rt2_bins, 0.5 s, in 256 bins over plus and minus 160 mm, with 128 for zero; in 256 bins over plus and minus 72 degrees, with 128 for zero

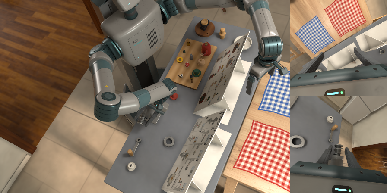R 404 -288 906, -16 -68 -72, -79 -35 50, 54. L 717 195 1085, 0 0 -100, 0 -100 0, 128. Base. Camera 1057 -450 2275, -47 17 -86, 62 76 -19

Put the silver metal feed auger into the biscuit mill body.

0 132 121 130 137 132 122 148 128 128 128 128 128 128 0 128 128 128
